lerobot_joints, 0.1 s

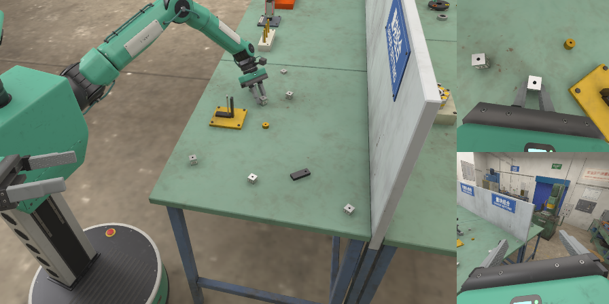R joints 69 43 -14 132 -112 74 9, 500 -171 506, 76 65 -7, 62 -68 38, 110. L joints -45 123 -34 71 -140 -53 58, 481 752 18, 51 -31 -80, -52 -85 0, 23. Torso joints 568. Base. Camera 935 -409 916, -35 63 -69, 90 43 -6
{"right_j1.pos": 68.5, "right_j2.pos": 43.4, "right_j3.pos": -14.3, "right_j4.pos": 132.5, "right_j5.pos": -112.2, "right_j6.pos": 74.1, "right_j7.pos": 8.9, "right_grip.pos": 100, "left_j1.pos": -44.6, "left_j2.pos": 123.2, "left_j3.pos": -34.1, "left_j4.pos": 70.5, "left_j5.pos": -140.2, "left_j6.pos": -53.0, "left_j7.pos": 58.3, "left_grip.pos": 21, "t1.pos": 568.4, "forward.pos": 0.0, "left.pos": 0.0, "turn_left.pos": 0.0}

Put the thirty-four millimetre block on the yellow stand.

{"right_j1.pos": 68.4, "right_j2.pos": 43.5, "right_j3.pos": -14.2, "right_j4.pos": 132.5, "right_j5.pos": -112.1, "right_j6.pos": 74.1, "right_j7.pos": 8.9, "right_grip.pos": 100, "left_j1.pos": -42.9, "left_j2.pos": 124.1, "left_j3.pos": -35.7, "left_j4.pos": 71.5, "left_j5.pos": -139.9, "left_j6.pos": -53.0, "left_j7.pos": 58.7, "left_grip.pos": 0, "t1.pos": 568.6, "forward.pos": -0.1, "left.pos": -0.1, "turn_left.pos": 0.0}
